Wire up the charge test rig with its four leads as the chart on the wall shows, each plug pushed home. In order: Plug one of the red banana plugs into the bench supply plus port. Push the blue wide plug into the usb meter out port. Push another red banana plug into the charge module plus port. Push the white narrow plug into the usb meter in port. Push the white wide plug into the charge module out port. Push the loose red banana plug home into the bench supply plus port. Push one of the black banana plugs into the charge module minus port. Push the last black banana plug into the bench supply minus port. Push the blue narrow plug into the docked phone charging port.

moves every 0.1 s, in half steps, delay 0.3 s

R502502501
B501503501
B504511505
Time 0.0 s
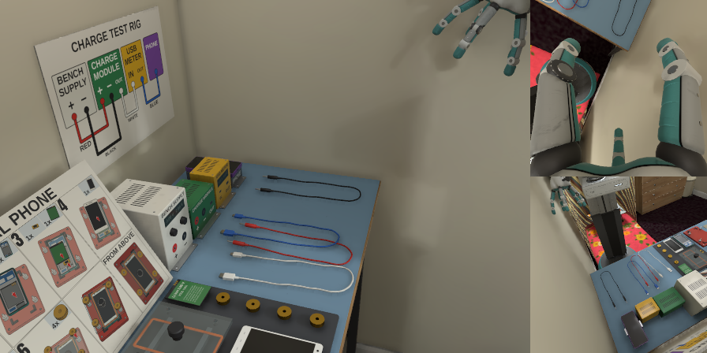C530 R612564485471594519572508569158t500410647i585472647m553573647r447573647l415472647e651446395

B508523510
B512534514
B515543518
B517551521
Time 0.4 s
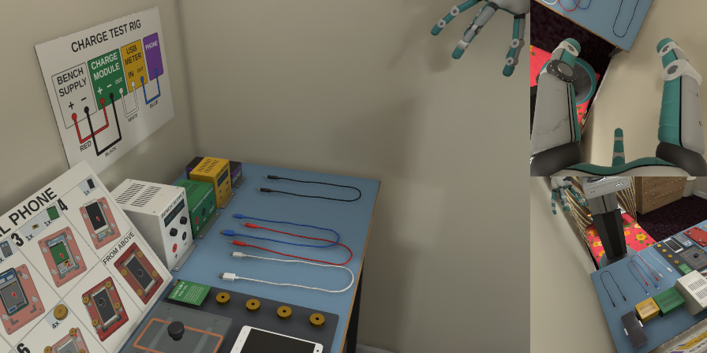C530 R610564483471594518571509570158t500410647i585472647m553573647r447573647l415472647e650446394

B519556524
B520560526
B520561527
B520561526
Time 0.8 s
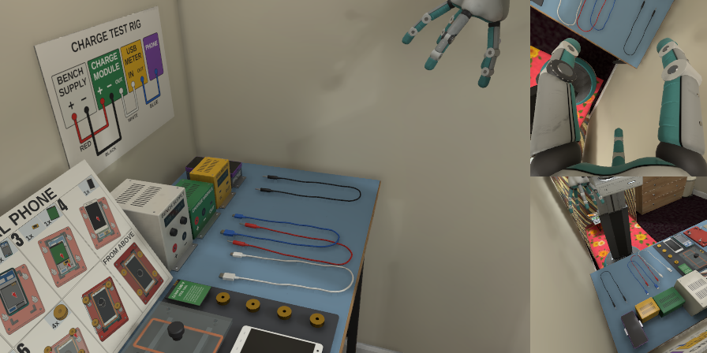C530 R588564466470594517567508574158t500410647i585472647m553573647r447573647l415472647e635446381

B518558525
B516553524
B513545521
B510535515
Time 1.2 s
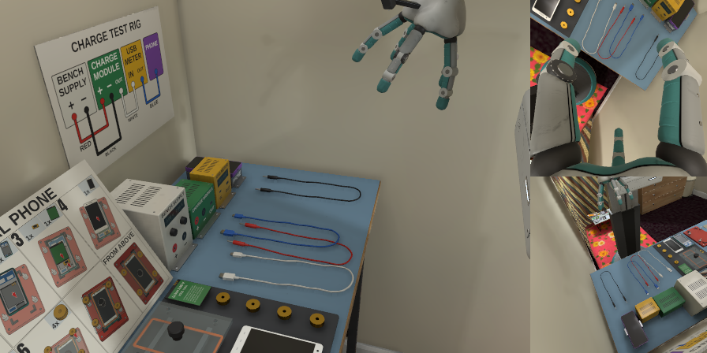C530 R558564440470594515561507579158t500410647i585472647m553573647r447573647l415472647e615446361

B507525510
B505516506
hold
hold
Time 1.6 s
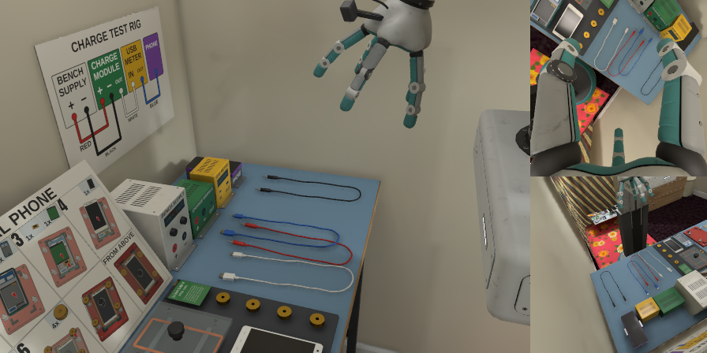C530 R543565426468594512556508582158t500410647i585472647m553573647r447573647l415472647e602447340

hold
R512508497
hold
hold
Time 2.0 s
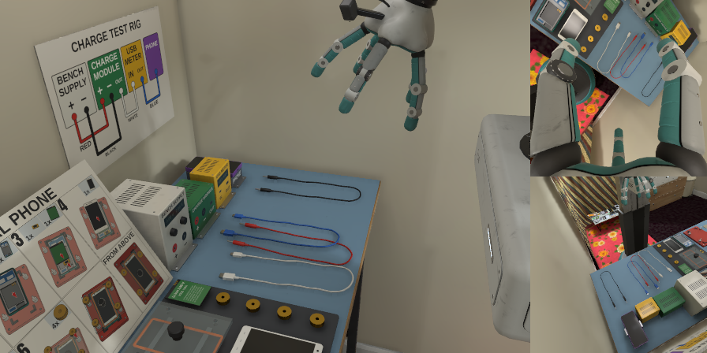C530 R541564422468594513556508583158t500410647i585472647m553573647r447573647l415472647e602447333

R513510492496500499500
R513508492
R512506497497500498500
hold
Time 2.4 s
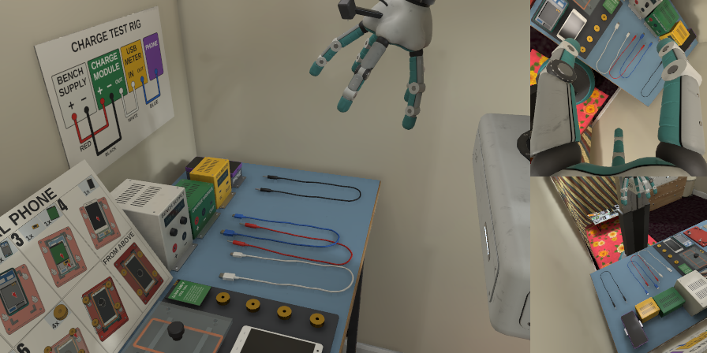C530 R541563422467594514556507583158t500410647i585472647m553573647r447573647l415472647e601448333

R504500501499500502500
R504506501e487496555
R506516502e487506555
R509528502500500500500e487518555
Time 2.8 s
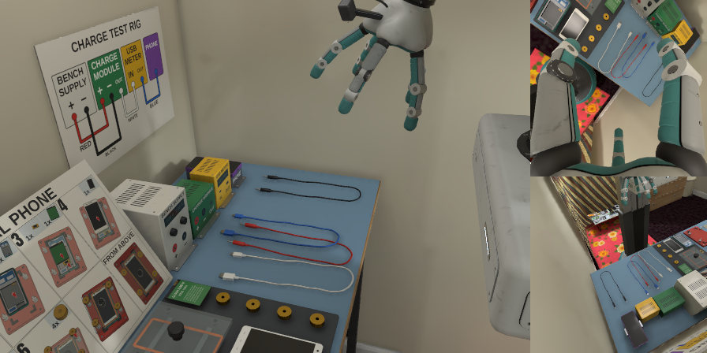C530 R541564422468594512555508583158t500410647i585472647m553573647r447573647l415472647e601447333

R509538502e485526556
R509548502e483530560
R510556500e480530565
R510552500e482530561
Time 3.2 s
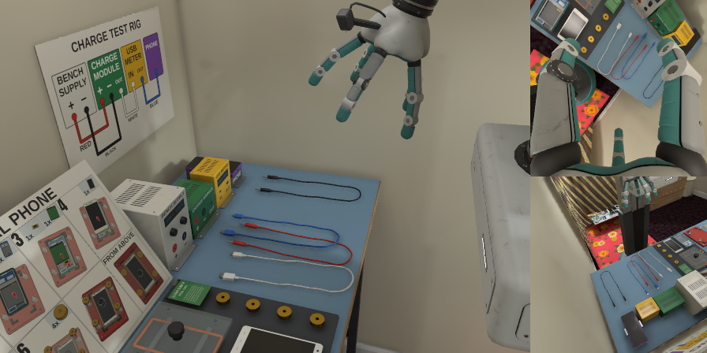C530 R540568422468594513555508583158t500410647i585472647m553573647r447573647l415472647e601451333

R512548497e484530555
R511546496e485530554
R511544496e486530552
R511546496e485532551
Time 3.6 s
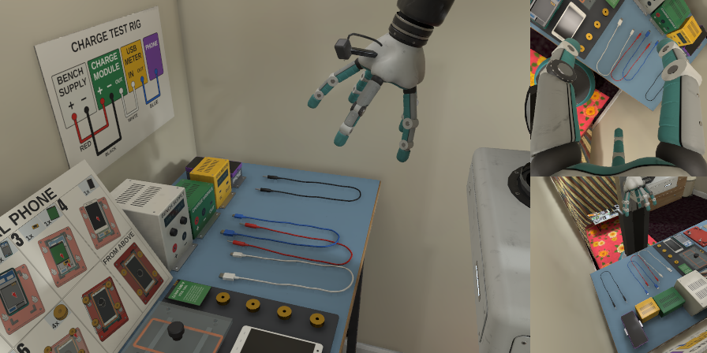C530 R540578422467594513555508583158t500410647i585472647m553573647r447573647l415472647e601460335

R512546497e485532551
R510548497e485532554
R510548497e485532554
R510544497e486532549
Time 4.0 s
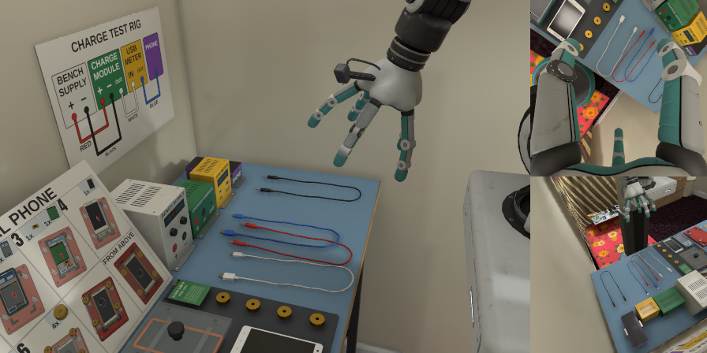C530 R540587422467594513555508583158t500410647i585472647m553573647r447573647l415472647e601469335

R511544498e486532549
R511546498e485532551
R508546499e485532551
R508548499e483532552
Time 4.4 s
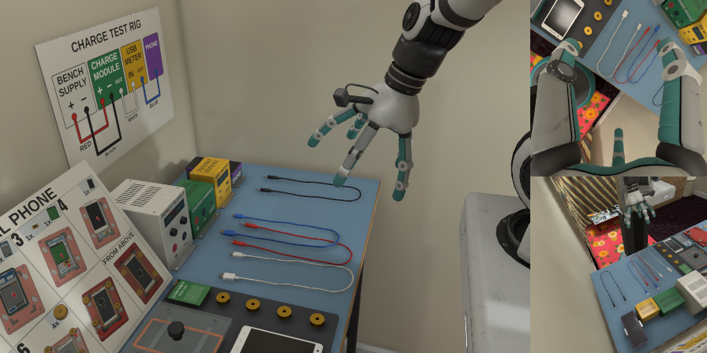C530 R540596422467594513555508583158t500410647i585472647m553573647r447573647l415472647e601478335

R508546499e485532551
R510542500e486532549
R510540500e485532546
R507536500e488532543
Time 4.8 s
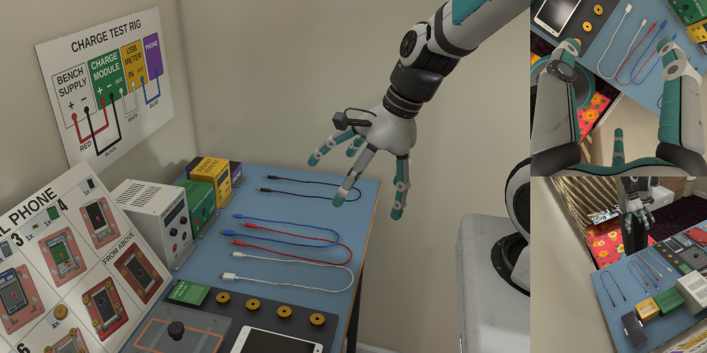C530 R540606422467594513555508583158t500410647i585472647m553573647r447573647l415472647e601487335

R507526500e490528540
R508512503e488512543
hold
hold
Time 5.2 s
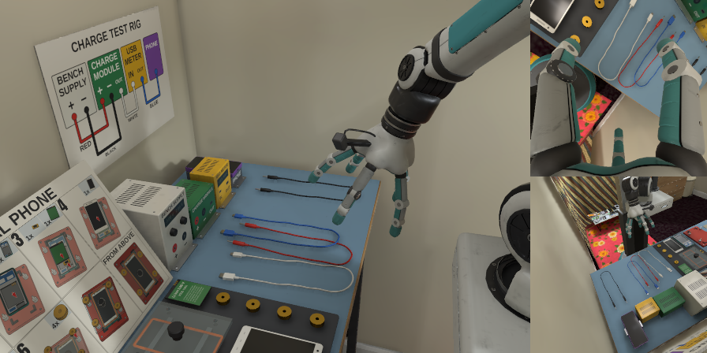C530 R541615421468594512555508583158t500410647i585472647m553573647r447573647l415472647e601496335

hold
hold
hold
Ri502500499l498500499
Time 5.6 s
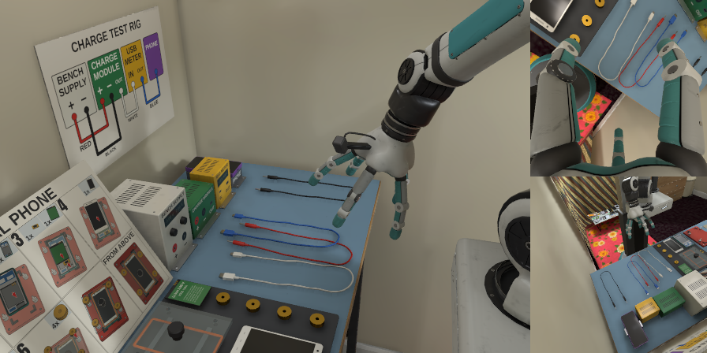C530 R541615422468594512555508583158t500410647i585472647m553573647r447573647l415472647e601499334

Ri509497496l491497496
Ri513496493l487496493
Ri517494490l483494490
Ri513496492l487496492
Ri512496491l488496491
Ri510497491l490497491
hold
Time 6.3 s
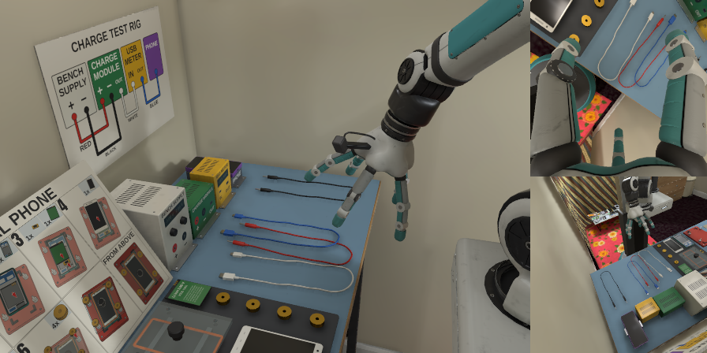C530 R541615422468594513555508583158t500410647i597468641m553573647r447573647l403468641e601499334

Ri505498496l495498496
Rt500504500m496495501r504495501
Rt500511503m487482506r513482506
Rt500536507m487482505r513482505
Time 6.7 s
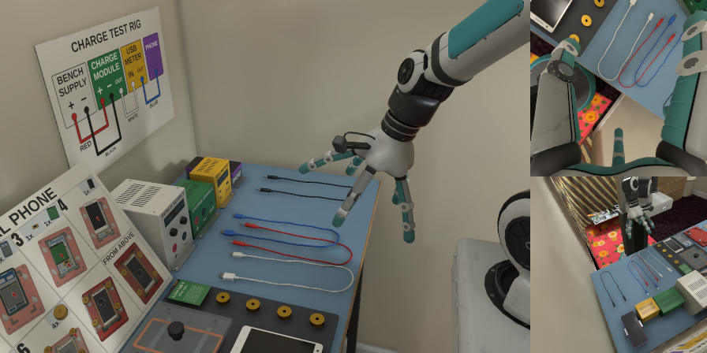C530 R541615422468594513555508583158t500410647i610464631m553573647r447573647l390464631e601499334

Rt500536506m487482504r513482504
Rt500536503m487481502r513481502
Rt500522498m487482500r513482500
Rt500515497m487482499r513482499
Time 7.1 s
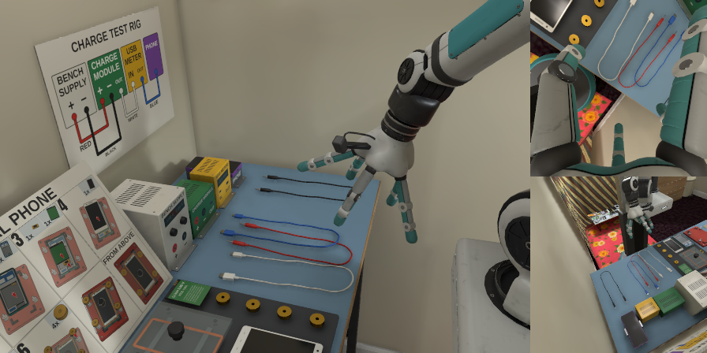C530 R541615422468594513555508583133t500424650i613463629m543560651r457560651l387463629e601499334

Rt500512495m488483497r512483497
Rt500510495m490487496r510487496
Rm493490496r507490496
Rm495494496r505494496
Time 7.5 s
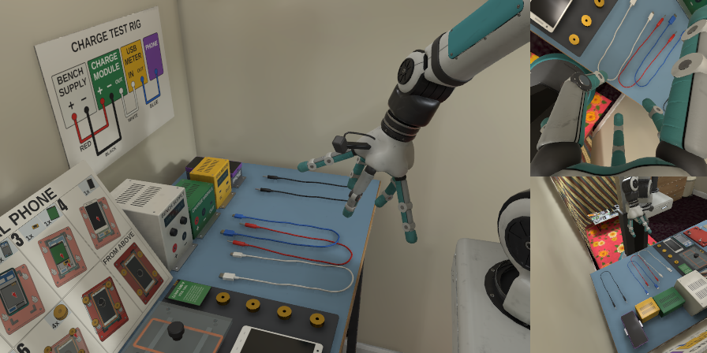C530 R541615422468594513555508583074t500461652i613463629m528539652r472539652l387463629e601499334

hold
hold
hold
hold
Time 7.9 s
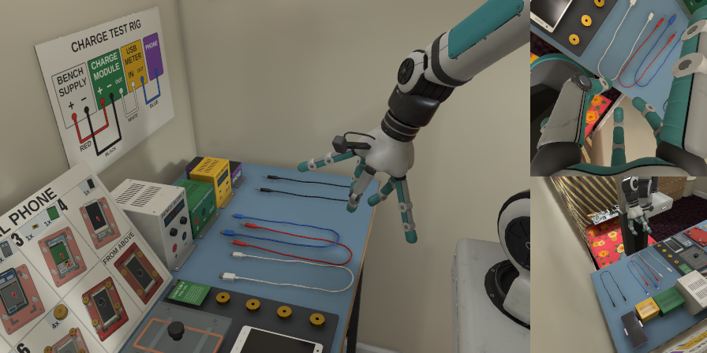C530 R541615422468594513555508583044t500471647i613463629m518525648r482525648l387463629e601499334

R510502503
R513502502
hold
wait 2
R490504513497502500500t500488496m507510497r493510497
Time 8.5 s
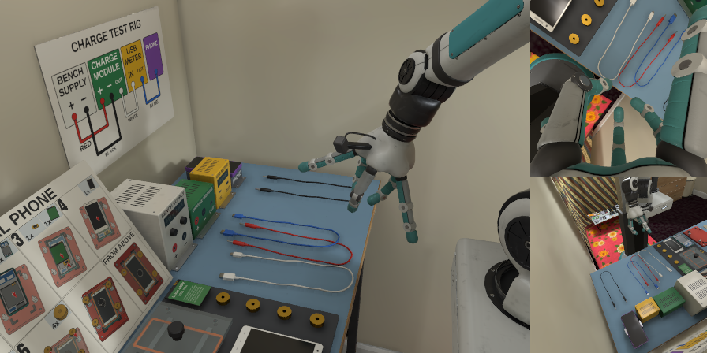C530 R541615422468594513555508583042t500471647i613463629m517523646r483523646l387463629e601499334

R472508524493508502500t500492492m505507493r495507493
R456514532487526508500t500497489m502503489r498503489
R447514538483544512500t500506489m498496489r502496489
R440514540482554514500t500509493m495493493r505493493
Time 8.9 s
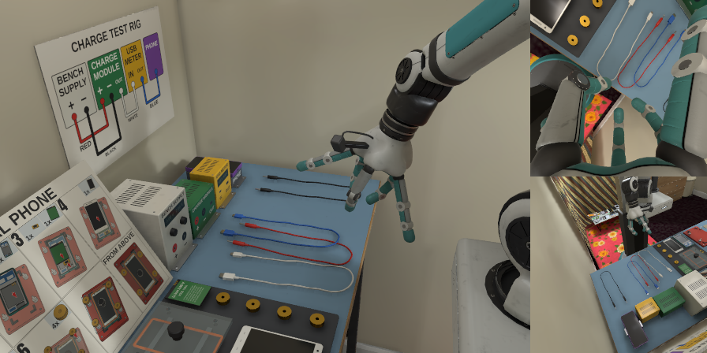C530 R539615423467594512557509582051t500466645i613463629m519527645r481527645l387463629e601499336

R437516541479558515500t500508497m494492497r506492497
R436518540479558515500m496495499r504495499
R436522540481558516500t500503500m497496500r503496500
R436524540481558516500t500503500m499498500
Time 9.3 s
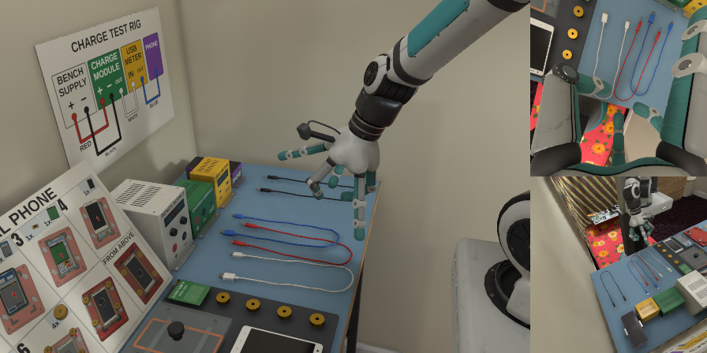C530 R526618432464592512579524557043t500471633i613463629m517524633r483524633l387463629e595497350

R435526537478558516500t500496502m499498499r501498499
R436528532478558516500t500503496i498501502m495492494r505492494l502501502
R439530529479554515500t500502499i500501500m500499500r500499500l500501500
R444530525483546512500m501501501r499501501
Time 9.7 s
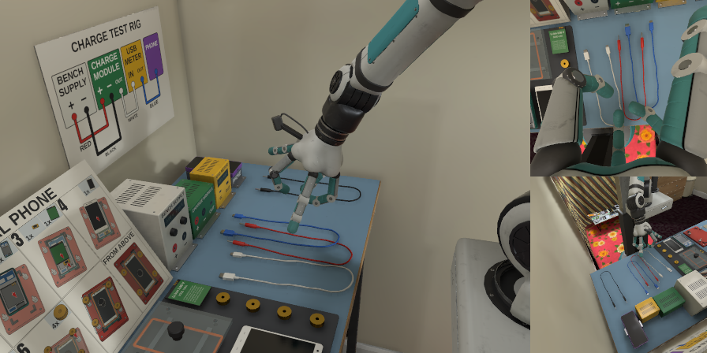C530 R510623440460590514591539514032t500475633i613463629m514519633r486519633l387463629e586498364

R451528523487534510500i501500499l499500499
R461522519492516507500i501499499
R472518514
R487512508
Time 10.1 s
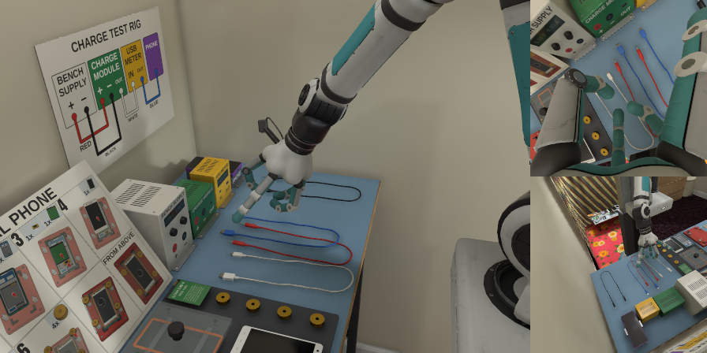C530 R496629447457589517585546474028t500477632i612464630m513517632r487517632l388464630e576501375

hold
hold
hold
R495522504498498496500
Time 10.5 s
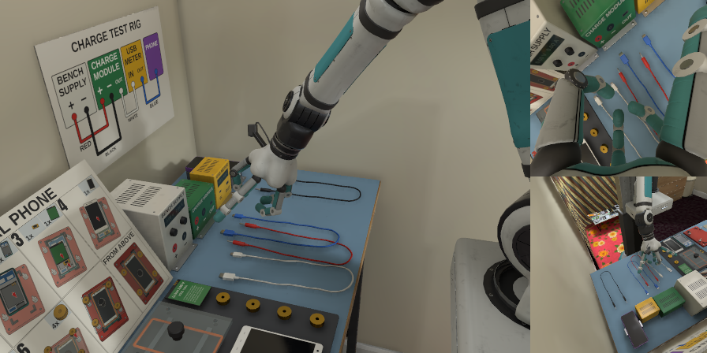C530 R490632449456588517583547469030t500477632i613463629m514518632r487518632l387464629e571504380

R485544506494498491500
R474562508495500486500
R471566509496500485500
R475558507497498488500
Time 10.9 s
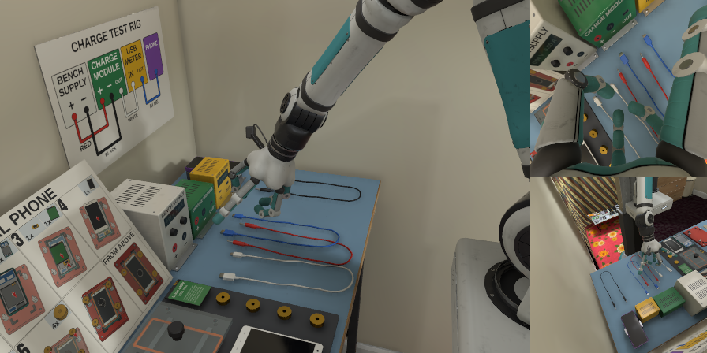C530 R489635450458589515584545469030t500477632i613463629m514518632r487518632l387464629e569505381

R485542506498498493500
R496520502
R501506498500500500500
hold
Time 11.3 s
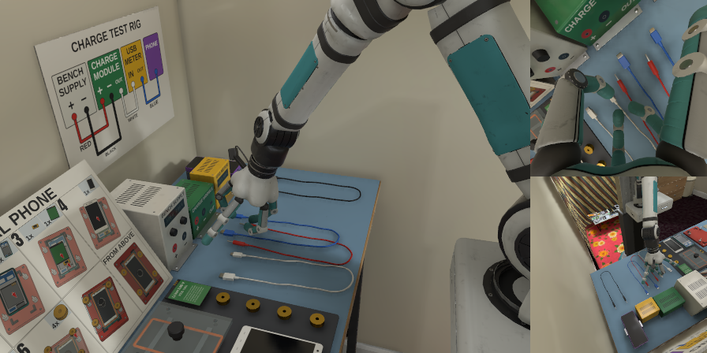C530 R483648452467594512588535468030t500477632i613463629m514518632r487518632l387464629e559513390

hold
R504524501
R504546501
R504552501
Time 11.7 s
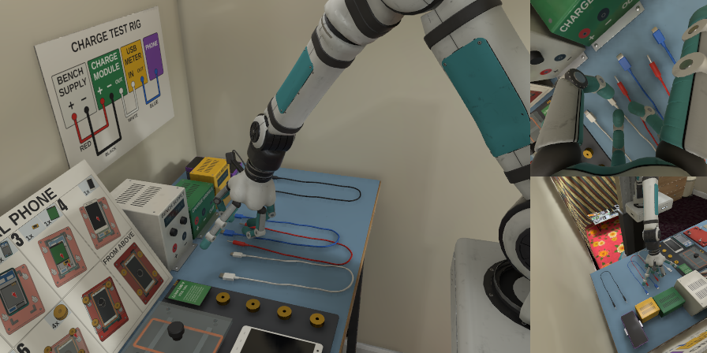C530 R482650452468594512589534468030t500477632i613463629m514518632r487518632l387464629e557515391

R504542501499502502500
R506532499
R505524496500500500500
R505514496
